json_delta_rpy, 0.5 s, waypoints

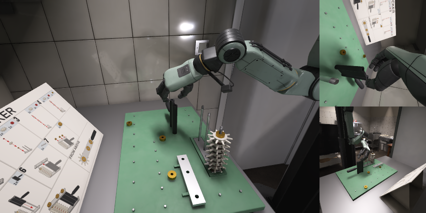R 585 -64 184, 9 -64 -77, 99 15 -1, 37, tips 20 28 149, 30 84 150, 8 85 150, -13 49 80. Base. Camera 631 481 422, 2 -89 -46, -100 0 -4

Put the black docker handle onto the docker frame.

{"arm": {"position": {"x": 0.0, "y": -1.2, "z": -29.0}, "rotation": {"roll": 0.0, "pitch": -0.5, "yaw": 0.0}, "grip": 0.25, "thumb": {"thumb_x": 0.1, "thumb_y": 4.2, "thumb_z": 0.0}, "index": {"index_x": 0.0, "index_y": -5.0, "index_z": 0.0}, "middle": {"middle_x": -1.0, "middle_y": -2.6, "middle_z": 0.0}, "ring": {"ring_x": 0.0, "ring_y": 0.0, "ring_z": 0.1}}, "base": {"forward": 0.1, "left": 0.0, "turn_left": 0.0}}
